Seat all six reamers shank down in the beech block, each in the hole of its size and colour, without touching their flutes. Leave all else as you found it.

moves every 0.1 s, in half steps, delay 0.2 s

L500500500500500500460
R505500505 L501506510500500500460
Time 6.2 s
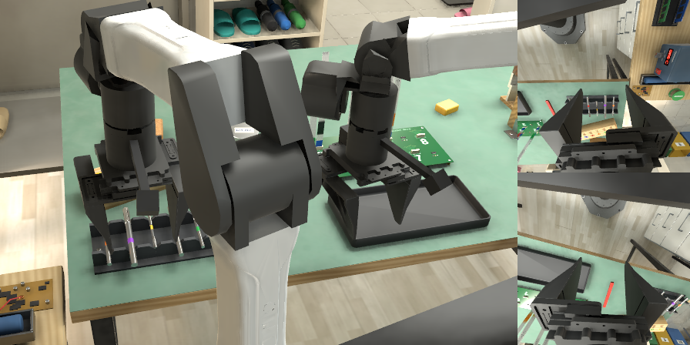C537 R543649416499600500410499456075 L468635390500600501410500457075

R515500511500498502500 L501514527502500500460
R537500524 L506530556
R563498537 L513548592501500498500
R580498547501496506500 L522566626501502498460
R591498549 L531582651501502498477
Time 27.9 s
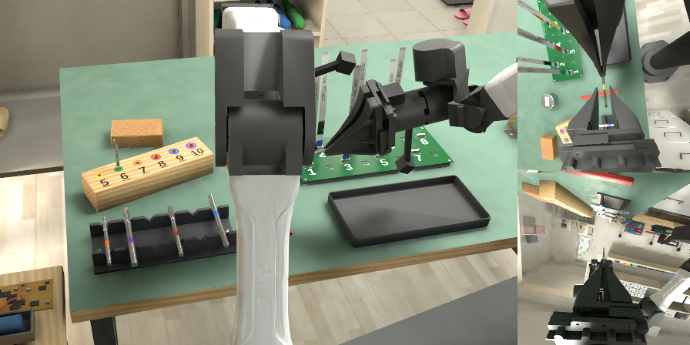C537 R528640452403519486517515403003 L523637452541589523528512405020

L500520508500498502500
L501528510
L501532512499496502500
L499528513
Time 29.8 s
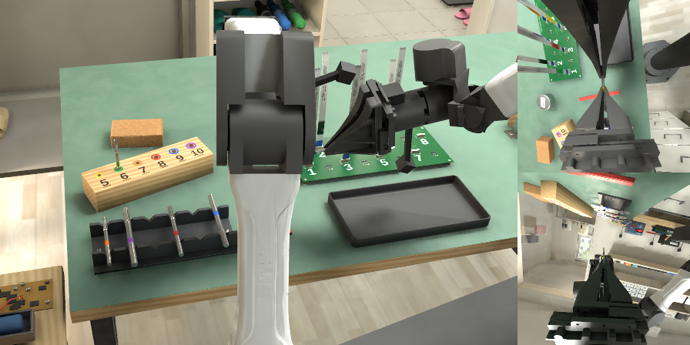C537 R528640453403519487516515402003 L524642453540589522529511405003

L497504505
L495504505
R506494500500498502500 L487504505504502501500
R518492499 L474504505511508501500
R532490498500496500500 L451506509526520504500
R543490499 L425506513541534506500
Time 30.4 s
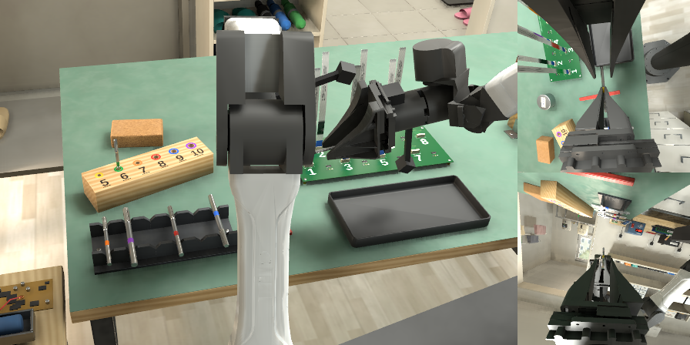C537 R528640453403519487516515402024 L523642454540589523529511405003

R543490499 L400506520561550513500
R541496498 L385506526578564523500
R530500494 L376510530589574535500
L372510533596578545500
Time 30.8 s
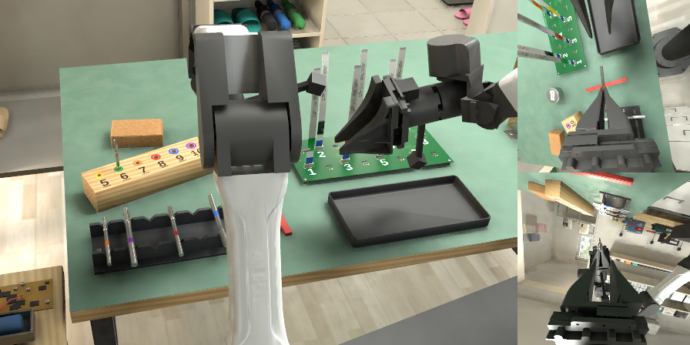C537 R534638454402518487515516402024 L511644455540586532519526405002

R510504491 L369508536599580555500
L367506536599578563500
L362506535597576572500
L360508534595572579500
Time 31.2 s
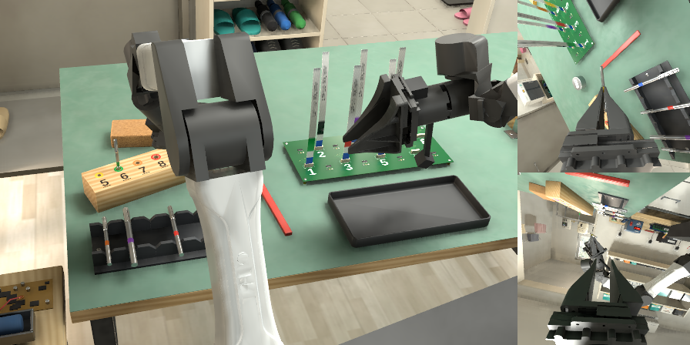C537 R536638454403518486516515403024 L491646458537577552485560422002

L360508534590568584500
L360506534587564589500
L360504534583560596500
L361502536580556601500
